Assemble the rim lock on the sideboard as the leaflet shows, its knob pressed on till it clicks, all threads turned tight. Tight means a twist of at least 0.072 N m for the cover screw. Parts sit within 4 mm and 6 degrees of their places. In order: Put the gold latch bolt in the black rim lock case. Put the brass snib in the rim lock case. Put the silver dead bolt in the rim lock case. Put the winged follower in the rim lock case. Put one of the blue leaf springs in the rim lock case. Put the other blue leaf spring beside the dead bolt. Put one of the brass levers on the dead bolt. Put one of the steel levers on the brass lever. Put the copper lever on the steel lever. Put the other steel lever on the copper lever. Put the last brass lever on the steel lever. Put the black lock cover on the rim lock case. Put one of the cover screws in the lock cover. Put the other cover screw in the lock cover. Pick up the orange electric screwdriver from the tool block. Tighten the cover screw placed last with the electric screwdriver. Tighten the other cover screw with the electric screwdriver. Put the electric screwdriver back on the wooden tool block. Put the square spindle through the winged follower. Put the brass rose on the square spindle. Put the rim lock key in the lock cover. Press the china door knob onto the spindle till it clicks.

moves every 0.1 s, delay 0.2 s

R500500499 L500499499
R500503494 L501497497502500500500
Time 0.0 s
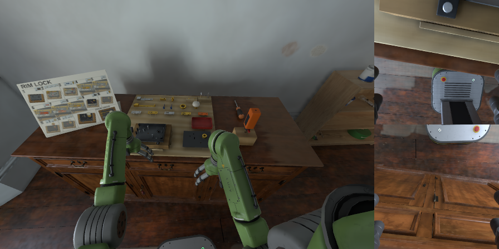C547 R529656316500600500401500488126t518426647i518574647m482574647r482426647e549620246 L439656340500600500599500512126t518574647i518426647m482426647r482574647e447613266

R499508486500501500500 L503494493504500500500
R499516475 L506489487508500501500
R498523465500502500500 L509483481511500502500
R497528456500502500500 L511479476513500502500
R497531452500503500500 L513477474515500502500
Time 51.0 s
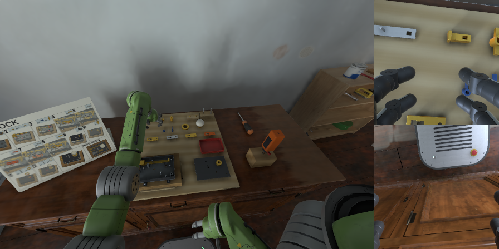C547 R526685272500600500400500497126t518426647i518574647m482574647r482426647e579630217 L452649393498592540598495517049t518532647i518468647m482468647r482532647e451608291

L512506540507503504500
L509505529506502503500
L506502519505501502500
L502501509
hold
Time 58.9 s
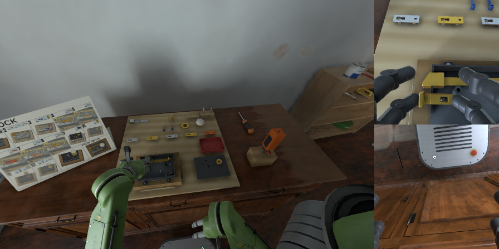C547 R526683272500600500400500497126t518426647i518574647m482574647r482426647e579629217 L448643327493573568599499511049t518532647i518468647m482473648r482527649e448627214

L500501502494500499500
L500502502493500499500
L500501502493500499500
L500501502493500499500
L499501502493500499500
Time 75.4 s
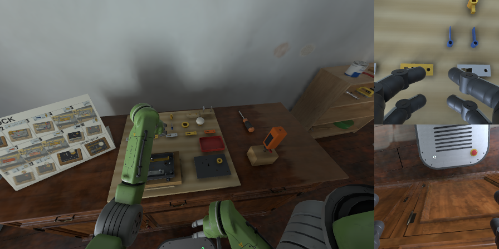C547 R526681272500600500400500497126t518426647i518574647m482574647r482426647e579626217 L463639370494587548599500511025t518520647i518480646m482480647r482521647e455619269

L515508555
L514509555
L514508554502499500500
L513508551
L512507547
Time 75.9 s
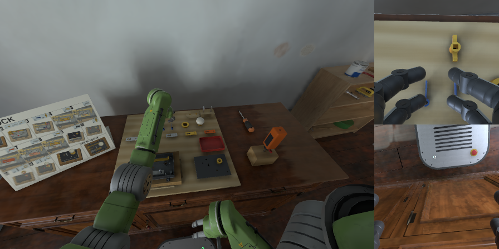C547 R526681272500600500400500497126t518426647i518574647m482574647r482426647e579626216 L470644399494588548599500511025t518520647i518480646m482480647r482521647e460609293

L509505536
L506503524
L503501511
hold
hold
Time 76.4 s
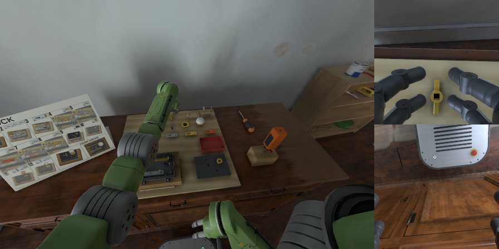C547 R526681271500600500400500497126t518426647i518574647m482574647r482426647e579626216 L475647418494587548599501512025t518520647i518480646m482480647r482521647e464593311

hold
hold
hold
hold
hold
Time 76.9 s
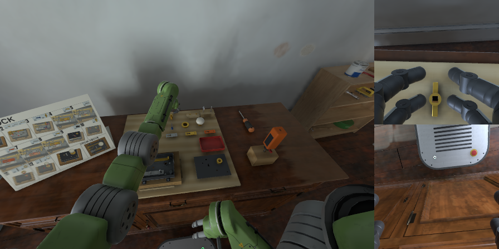C547 R526681272500600500400500497126t518426647i518574647m482574647r482426647e579626216 L475647419494587549599500512025t518520647i518480646m482480647r482521647e464593312

L498499498
hold
hold
hold
L500505499
L500512498
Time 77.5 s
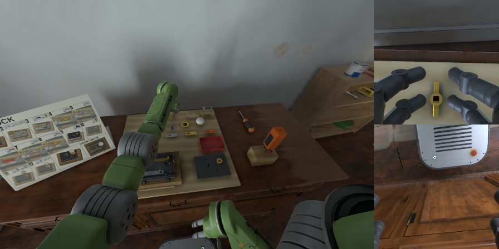C547 R526681272500600500400500497126t518426647i518574647m482574647r482426647e579626216 L475647418494587549599500512025t518520647i518480646m482480647r482521647e464593312

L499515498
L499513498
L499507498
hold
L500499499
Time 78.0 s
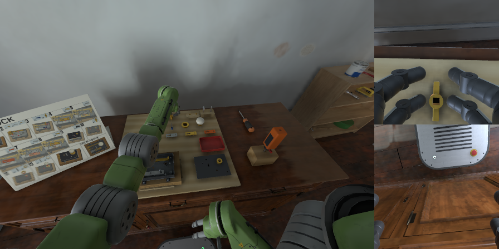C547 R526681271500600500400500497126t518426647i518574647m482574647r482426647e579626216 L475653418494587549599500512025t518520647i518480646m482480647r482521647e464595311

hold
hold
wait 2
L499498499
Le499505499
L499498498
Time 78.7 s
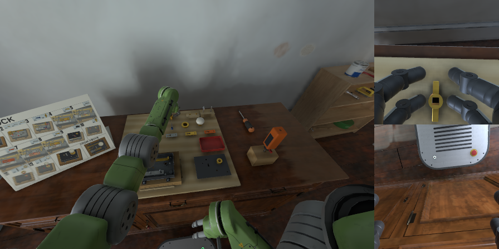C547 R526681271500600500400500497126t518426647i518574647m482574647r482426647e579626216 L475654418494587549599500512025t518520647i518480646m482480647r482521647e464595311

hold
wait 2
Lm500507499r500493499
hold
Lm500507499r500493499
Lm500507499r500493499
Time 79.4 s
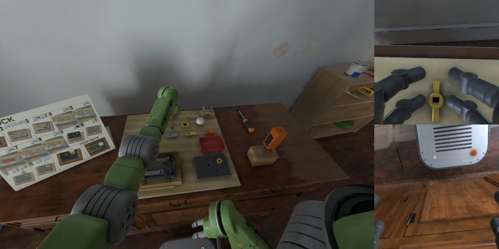C547 R526681271500600500400500497126t518426647i518574647m482574647r482426647e579626216 L475653418494587549599500512025t518520647i518480646m482481647r482519647e464596311

Lr500494500
Lm500507499r500493499
Lm500508499r500492499
Lr500492498
Lm500508498
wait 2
L499496499
L499490499
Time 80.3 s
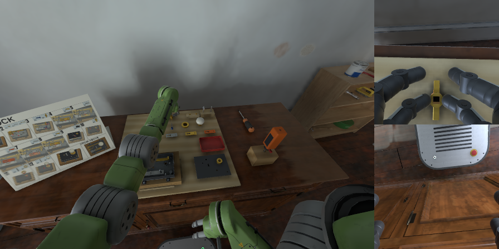C547 R526681272500600500400500497126t518426647i518574647m482574647r482426647e579626216 L475653418494587549599500512025t518520647i518480646m482486648r482514648e464596312

L499479498
L499472493501500499500m500504499r500496499
L500472477502500500500m500505499r500495499e498518479
L500480458502500500500m500506498r500494498e497534465
L500486445502500500500m500506498e497539456
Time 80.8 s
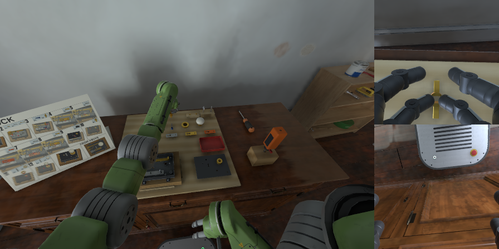C547 R526681271500600500400500497126t518426647i518574647m482574647r482426647e579626216 L475645416494586550599500512025t518520647i518480646m482490647r482510647e464595310

Re498502501 L499490441502500500500r500493498
L499493440502500501500
L499494441m500507498
L499494441501499501500
L500494441502499500500
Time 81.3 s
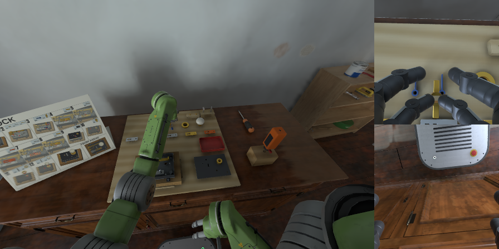C547 R526681272499600500400499497126t518426647i518574647m482574647r482426647e579627216 L475639389494583555599500511025t518520647i518480646m482490647r482510647e462614288

L500495440502500500500
L500496440501500501500
L499498440501499501500
L500499441501499500500
L500501444501500500500
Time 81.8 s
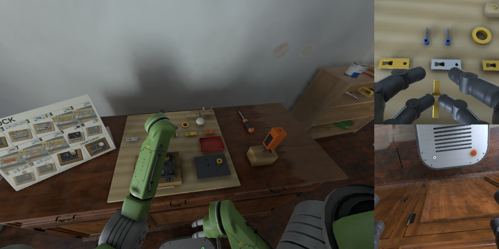C547 R526681272499600500400499497126t518426647i518574647m482574647r482426647e579627217 L475636359493581559599500511025t518520647i518480646m482490648r482510648e458624262

L500502450501500501500e485508458
Re500501500 L499505463e487507469
L499507476500499500500
L500506489
hold
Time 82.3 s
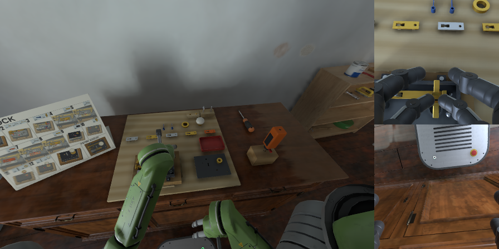C547 R526681272500600500400500497126t518426647i518574647m482574647r482426647e579627217 L475636335493579561599500512025t518520647i518480646m482490648r482510648e451627240

L500501500
hold
hold
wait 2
L500501500
hold
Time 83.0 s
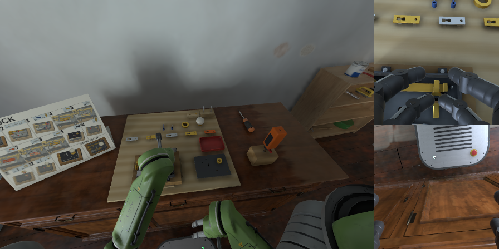C547 R526681272500600500400500497126t518426647i518574647m482574647r482426647e579626217 L475637334493579561599500512025t518520647i518480646m482490648r482510648e449628237

hold
hold
L499505499
L499509498
L499511498
L500509499
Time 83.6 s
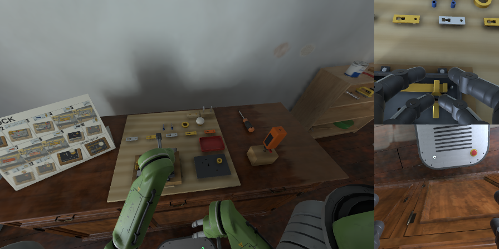C547 R526681272500600500400500497126t518426647i518574647m482574647r482426647e579626217 L475638334493579561599500512025t518520647i518480646m482490648r482510648e449628237

L500506499
L500506498
L499506499m500505498
hold
L499506500497500500500
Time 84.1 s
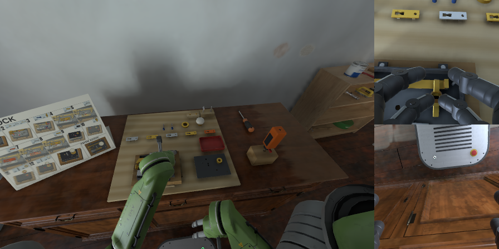C547 R526681272500600500400500497126t518426647i518574647m482574647r482426647e579626217 L475641333493579561599500512025t518520647i518480646m482490648r482510648e448629236

L499507501494500500500r500495498
L499507503492500500500
L499506504492500499500
L499506504493500499500
L499507503494501500500
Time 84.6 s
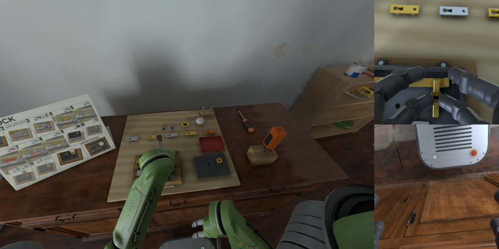C547 R526681272500600500400500497126t518426647i518574647m482574647r482426647e579626217 L475642333493582556599500513025t518520647i518480646m482490647r482510647e450628238

L499506503
L499506502498500500500
hold
hold
L499505502
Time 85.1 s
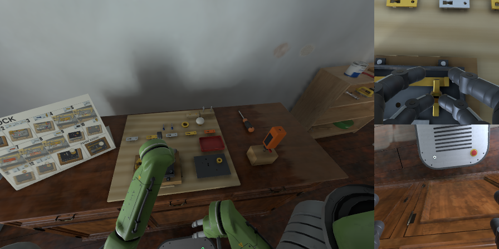C547 R526681272500600500400500497126t518426647i518574647m482574647r482426647e579626217 L475642334494587550599500512025t518520647i518480646m482490647r482510647e451625242

L499504501499500500500
L499503501498500500500
L499501501498500500500
L499500501498500500500
L499499500498500500500
L500498500498500499500
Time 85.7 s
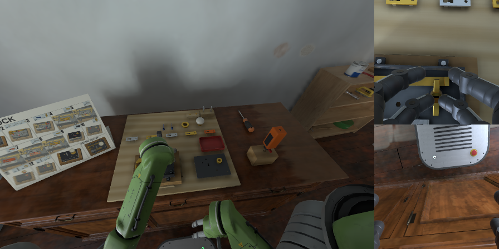C547 R526681272500600500400500497126t518426647i518574647m482574647r482426647e579626217 L475642333494588548599500512025t518520647i518480646m482490647r482510647e452624243

L500497500498500499500
Lm500504498
Lm500504499r500496499
hold
hold
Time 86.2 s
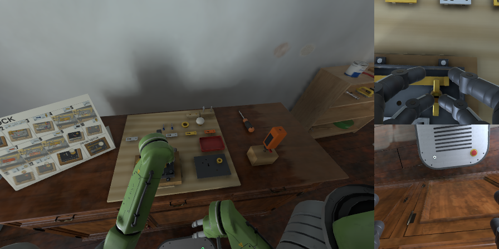C547 R526681272500600500400500497126t518426647i518574647m482574647r482426647e579626217 L475641333495589545599500512025t518520647i518480646m482490648r482510647e452623244

hold
L500500499499500501500
L500501500
hold
L500501500499500500500
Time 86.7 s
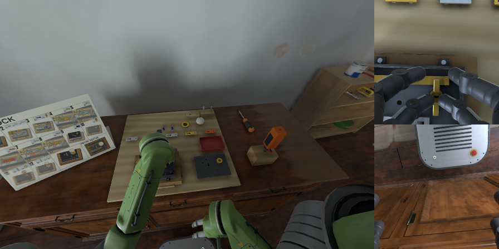C547 R526681272500600500400500497126t518426647i518574647m482574647r482426647e579626217 L475641333494590544599501512025t518520647i518480646m482490648r482510648e452623244

L500500500498500500500
L499500500497500500500
L499500501496500500500
L499501502495500499500
L499501503494500499500
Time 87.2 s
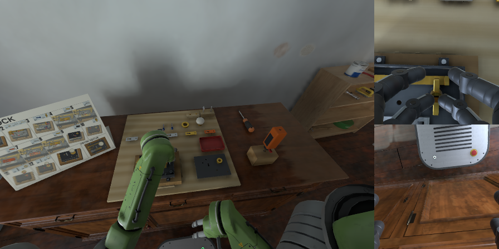C547 R526681272500600500400500497126t518426647i518574647m482574647r482426647e579626217 L475642334494591541599501512025t518520647i518480646m482490648r482510648e453622245

L499501502494500499500
L500501502494500499500
L500501502494500499500
L499501501495500500500
L499500500497500500500
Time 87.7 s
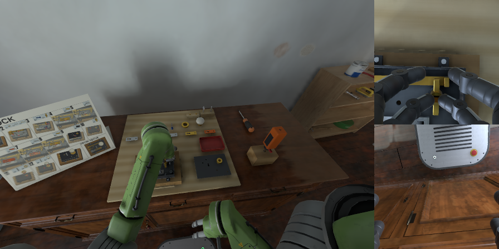C547 R526681272500600500400500497126t518426647i518574647m482574647r482426647e579626217 L475643335495595531599501512025t518520647i518480646m482490648r482510648e454618250

hold
hold
Lm500503499r500497499
Lm500501500r500499500
Lm500499500r500501500
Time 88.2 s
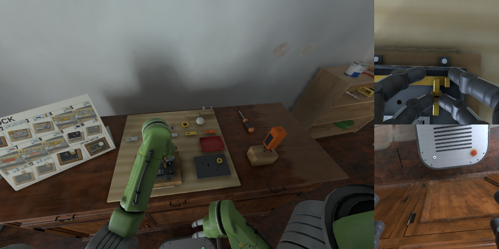C547 R526681272500600500400500497126t518426647i518574647m482574647r482426647e579626217 L475643335495596527599501512025t518520647i518480646m482490648r482510648e455616252

Lt500502500i500498500m500498500r500502500
Lt500503500i500497500m500497500r500503500
Lt500501500i500498500m500494499r500506499
Lt500499500i500500501m500491499r500508499
Lt500497500i500502500m500493499
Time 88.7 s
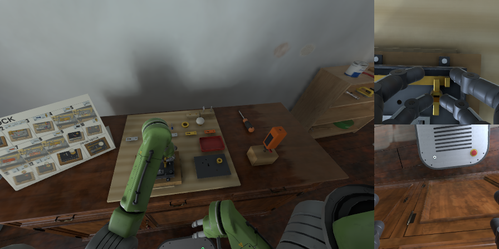C547 R526681272500600500400500497126t518426647i518574647m482574647r482426647e579626217 L475643335495596527599501512029t518522647i518478646m482488648r482512648e455616252

Lt500497500i500504500
Li500503500r500501500
L499499500
hold
hold
hold
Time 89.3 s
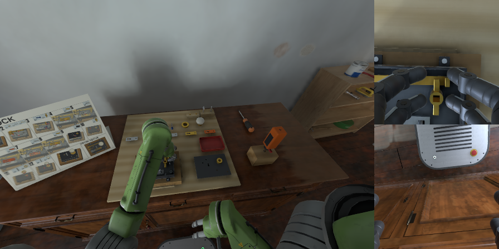C547 R526681272500600500400500497126t518426647i518574647m482574647r482426647e579626217 L475643335495596527599501512023t518519647i518481646m482481647r482519647e455616252

L499499499
L499496499
L499493499
L499490500
L499489500
L500491500
hold
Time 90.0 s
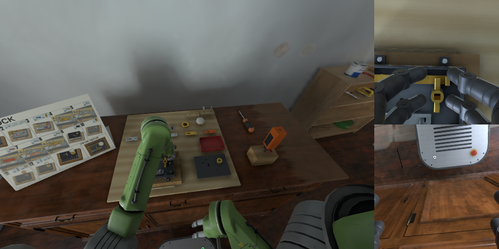C547 R526681272500600500400500497126t518426647i518574647m482574647r482426647e579626217 L475640335495596527599501512022t518519647i518481647m482481647r482519647e455615253

L500499499
hold
L499499500t500498500i500502500m500503500r500498500
L500497507501500500500t500495499i500507498m500508498r500492498
L501496516502500500500t500498500i500502500m500502500r500498500
L501497529503500500500
